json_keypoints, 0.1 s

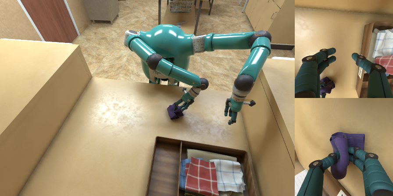R 396 146 44, 27 -50 -82, -39 73 -57, 8, tips 0 -13 144, 12 12 145, -12 12 146. L 491 418 162, 13 7 -99, 99 -1 13, 39, tips 0 29 146, 12 -28 147, -12 -28 147. Base. Camera 1010 120 878, -62 -17 -77, -22 98 -5
{"right": {"points": [364.1, 205.8, 142.8, 401.2, 135.5, 51.9, 390.5, 155.5, 36.2], "thumb": [0.0, -12.6, 144.4], "index": [11.5, 12.1, 145.5], "middle": [-11.5, 11.8, 146.1]}, "left": {"points": [476.2, 410.1, 280.8, 520.7, 418.3, 165.7, 461.8, 418.7, 158.3], "thumb": [0.0, 28.7, 145.6], "index": [11.5, -27.8, 146.7], "middle": [-11.5, -27.6, 146.9]}, "base": [0.0, 0.0, 0.000]}

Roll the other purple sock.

{"right": {"points": [365.5, 203.0, 148.0, 399.0, 139.8, 50.6, 387.3, 161.7, 36.5], "thumb": [0.0, -15.7, 144.4], "index": [11.5, 15.2, 145.5], "middle": [-11.5, 14.8, 146.1]}, "left": {"points": [476.2, 410.2, 280.8, 520.8, 418.4, 165.7, 461.7, 418.7, 158.3], "thumb": [0.0, 28.2, 145.5], "index": [11.5, -28.2, 146.7], "middle": [-11.5, -27.0, 146.9]}, "base": [-0.1, 0.0, 0.000]}
